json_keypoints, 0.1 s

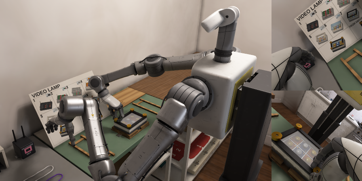R 560 87 76, -2 -1 -100, -99 -15 2, 12, tips 16 37 133, 25 62 134, 7 70 135, -12 46 60. L 541 439 163, 0 0 -100, -100 0 0, 104, tips 7 24 126, 25 -126 126, 7 -126 127, -11 -127 123. Base. Camera -247 914 830, 56 -70 -45, -78 -63 1
{"right": {"points": [562.0, 87.8, 196.4, 575.8, 89.3, 76.1, 543.9, 84.4, 76.7], "thumb": [16.4, 37.2, 133.3], "index": [25.4, 61.8, 134.0], "middle": [7.2, 69.6, 135.3], "ring": [-11.6, 46.4, 60.0]}, "left": {"points": [541.2, 439.2, 282.6, 479.3, 438.6, 162.6, 603.0, 438.6, 162.6], "thumb": [7.1, 23.7, 126.4], "index": [24.9, -125.6, 126.1], "middle": [6.5, -126.1, 126.7], "ring": [-11.3, -126.8, 123.2]}, "base": [0.0, 0.0, 0.000]}

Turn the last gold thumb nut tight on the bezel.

{"right": {"points": [559.8, 90.1, 196.6, 567.7, 89.9, 76.5, 547.7, 90.9, 76.8], "thumb": [17.9, 68.2, 119.3], "index": [23.4, 52.9, 130.0], "middle": [5.9, 49.8, 126.5], "ring": [-11.6, 46.2, 60.2]}, "left": {"points": [541.4, 439.9, 282.1, 479.5, 439.3, 162.1, 603.2, 439.3, 162.1], "thumb": [7.2, 23.1, 126.1], "middle": [6.5, -125.5, 127.0], "ring": [-11.2, -126.4, 123.1]}, "base": [-0.1, 0.3, 0.001]}
